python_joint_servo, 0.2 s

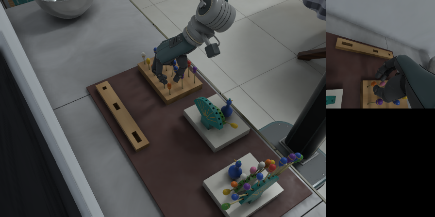R joints 99 48 -105 108 55 -80 95, 583 -184 980, 0 1 -100, 87 -49 0, 16, tips 15 31 124, 24 62 125, 6 63 125, -10 40 66, -21 39 60. Torso joints 700. Base. Camera 905 301 1585, -32 -52 -79, -85 53 0
arm.servo_j([1.722, 0.835, -1.839, 1.880, 0.962, -1.401, 1.658])
arm.gripper.move(0.016)
arm.move_thumb(0.015, 0.031, 0.124)
arm.move_index(0.024, 0.062, 0.125)
arm.move_middle(0.006, 0.063, 0.125)
arm.move_ring(-0.010, 0.040, 0.066)
arm.move_little(-0.021, 0.039, 0.060)
torso.move(0.700)
base.move(0.000, 0.000, 0.000)

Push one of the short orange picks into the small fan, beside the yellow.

arm.servo_j([1.699, 0.836, -1.844, 1.878, 0.936, -1.389, 1.683])
arm.move_thumb(0.015, 0.032, 0.124)
arm.move_middle(0.006, 0.062, 0.125)
arm.move_little(-0.022, 0.039, 0.059)
